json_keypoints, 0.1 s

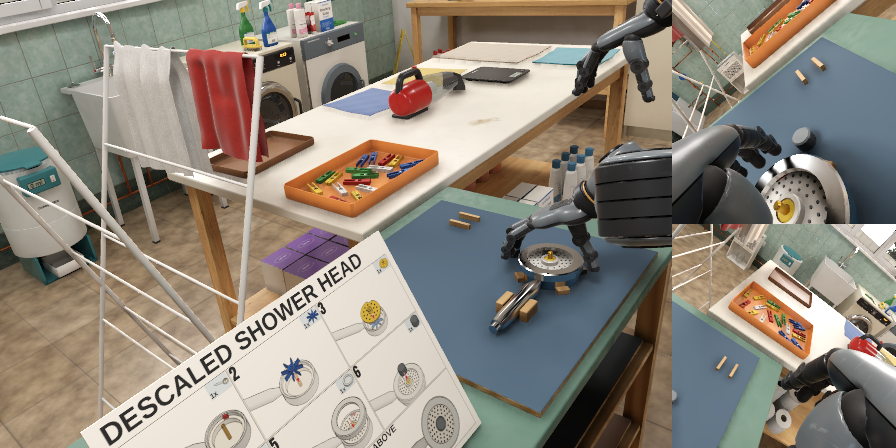R 505 11 314, 0 0 -100, 100 0 0, 96, tips 17 -13 122, 29 106 123, 6 107 125, -18 107 121. L 510 175 52, 2 3 -100, -98 -21 -2, 96, tips 17 24 116, 30 -117 117, 6 -118 118, -19 -118 115. Base. Camera 40 1001 633, 71 -54 -46, -65 -75 -13
{"right": {"points": [504.6, 11.4, 433.9, 446.7, 11.4, 313.9, 562.7, 11.3, 314.0], "thumb": [16.8, -12.7, 121.9], "index": [29.1, 106.0, 123.5], "middle": [5.6, 107.0, 124.6], "ring": [-18.0, 106.8, 121.1]}, "left": {"points": [507.8, 171.4, 171.9, 453.3, 162.7, 50.6, 566.6, 187.3, 53.4], "thumb": [16.5, 24.4, 116.4], "index": [30.3, -117.1, 116.6], "middle": [5.6, -118.2, 117.6], "ring": [-19.2, -118.3, 114.5]}, "base": [0.0, 0.0, 0.000]}

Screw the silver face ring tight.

{"right": {"points": [505.3, 11.1, 433.5, 447.3, 11.1, 313.5, 563.3, 11.0, 313.5]}, "left": {"points": [510.3, 169.0, 170.6, 462.2, 141.4, 49.4, 558.2, 206.5, 52.0], "thumb": [16.5, 23.7, 116.5], "index": [30.5, -117.4, 115.9], "middle": [5.6, -118.6, 117.6], "ring": [-19.1, -118.5, 114.6]}}
